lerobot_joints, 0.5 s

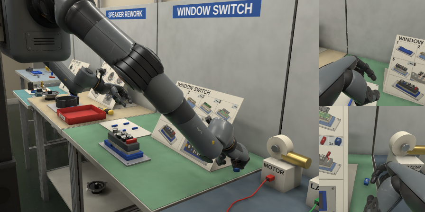R joints 22 57 -64 58 -20 6 139, 587 -385 48, 14 47 -87, 92 -39 -6, 16, tips 17 24 107, 26 69 109, 6 44 75, -13 40 67. L joints 16 70 -74 116 -38 -41 165, 462 150 172, 35 -61 -71, -87 -49 0, 12, tips 17 -27 123, 25 -66 125, 6 -44 75, -13 -41 66. Torso joints 887. Base. Camera -178 -1046 521, 55 79 -26, 82 -57 2
{"right_j1.pos": 22.5, "right_j2.pos": 57.1, "right_j3.pos": -63.6, "right_j4.pos": 58.2, "right_j5.pos": -20.2, "right_j6.pos": 6.2, "right_j7.pos": 138.7, "right_grip.pos": 17, "right_thumb_x.pos": 17.4, "right_thumb_y.pos": 23.8, "right_thumb_z.pos": 107.3, "right_index_x.pos": 26.0, "right_index_y.pos": 68.9, "right_index_z.pos": 108.9, "right_middle_x.pos": 5.6, "right_middle_y.pos": 44.1, "right_middle_z.pos": 75.2, "right_ring_x.pos": -13.1, "right_ring_y.pos": 40.2, "right_ring_z.pos": 66.6, "left_j1.pos": 16.0, "left_j2.pos": 70.2, "left_j3.pos": -73.9, "left_j4.pos": 116.4, "left_j5.pos": -37.6, "left_j6.pos": -41.2, "left_j7.pos": 164.9, "left_grip.pos": 12, "left_thumb_x.pos": 16.8, "left_thumb_y.pos": -26.7, "left_thumb_z.pos": 123.5, "left_index_x.pos": 25.2, "left_index_y.pos": -66.1, "left_index_z.pos": 124.9, "left_middle_x.pos": 5.6, "left_middle_y.pos": -43.7, "left_middle_z.pos": 74.9, "left_ring_x.pos": -13.2, "left_ring_y.pos": -40.7, "left_ring_z.pos": 66.4, "t1.pos": 886.5, "forward.pos": 0.0, "left.pos": 0.0, "turn_left.pos": 0.0}

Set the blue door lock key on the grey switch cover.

{"right_j1.pos": 22.1, "right_j2.pos": 56.3, "right_j3.pos": -63.2, "right_j4.pos": 58.1, "right_j5.pos": -20.4, "right_j6.pos": 5.0, "right_j7.pos": 138.2, "right_grip.pos": 17, "right_thumb_x.pos": 17.4, "right_thumb_y.pos": 24.5, "right_thumb_z.pos": 107.1, "right_index_x.pos": 25.8, "right_index_y.pos": 69.1, "right_index_z.pos": 108.8, "right_middle_x.pos": 5.6, "right_middle_y.pos": 44.1, "right_middle_z.pos": 75.3, "right_ring_x.pos": -13.1, "right_ring_y.pos": 40.3, "right_ring_z.pos": 66.3, "left_j1.pos": 16.1, "left_j2.pos": 70.2, "left_j3.pos": -73.9, "left_j4.pos": 116.3, "left_j5.pos": -37.6, "left_j6.pos": -41.1, "left_j7.pos": 164.9, "left_grip.pos": 12, "left_thumb_x.pos": 16.8, "left_thumb_y.pos": -26.2, "left_thumb_z.pos": 123.5, "left_index_x.pos": 25.4, "left_index_y.pos": -66.7, "left_index_z.pos": 125.0, "left_middle_x.pos": 5.6, "left_middle_y.pos": -43.7, "left_middle_z.pos": 75.0, "left_ring_x.pos": -13.3, "left_ring_y.pos": -40.6, "left_ring_z.pos": 65.7, "t1.pos": 886.5, "forward.pos": 0.0, "left.pos": 0.0, "turn_left.pos": 0.0}
